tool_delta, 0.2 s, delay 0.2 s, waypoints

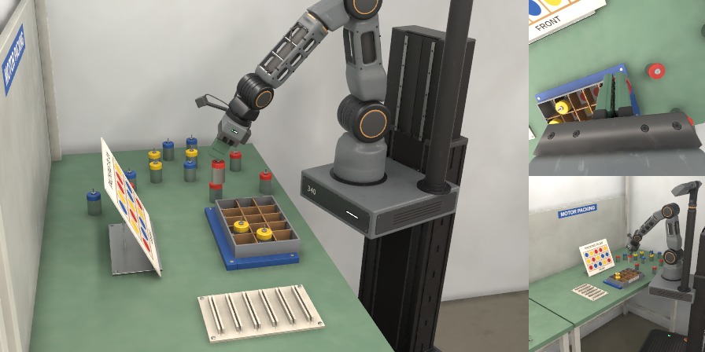R -104 592 1517, -50 86 -3, -8 -1 100, 2. Base. Camera 770, 1 40 92, 100 -3 0

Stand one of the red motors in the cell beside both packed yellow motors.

R457415474500500500498 B500500499
